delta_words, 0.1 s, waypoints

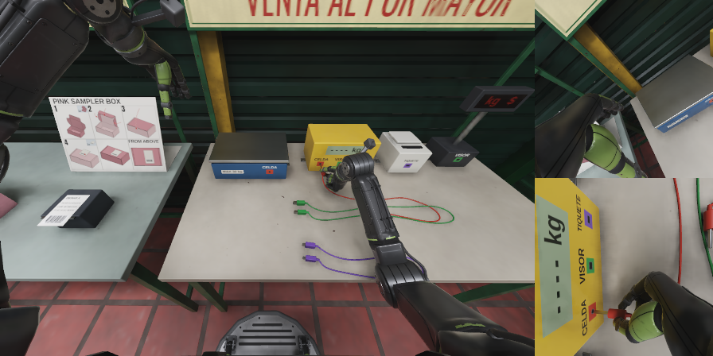R 228 493 513, -48 47 75, 61 78 -10, 3, tips 15 34 124, 16 60 125, 7 45 64, -10 42 57, -21 42 52. L -222 183 440, 0 100 0, 0 0 -100, 96, tips 15 12 123, 21 -106 124, 4 -106 125, -13 -107 122, -28 -104 102. Base. Camera 1342, 0 71 70, 100 0 0

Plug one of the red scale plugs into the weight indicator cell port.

R right 1 away 1 tipaway 0 close 3t501507498i501493498m500499499r500500500l500500499 L right 1 B500501500
